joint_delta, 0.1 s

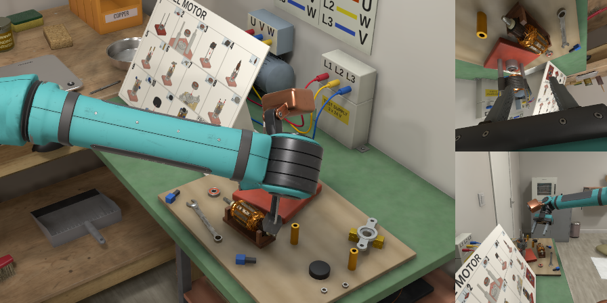R joints 28 -1 103 49 93 -109, 616 -104 142, 18 75 -64, -97 23 -1, 63. Camera 175 -961 853, 33 76 -56, 92 -40 0

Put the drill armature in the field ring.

R495531489466565413500
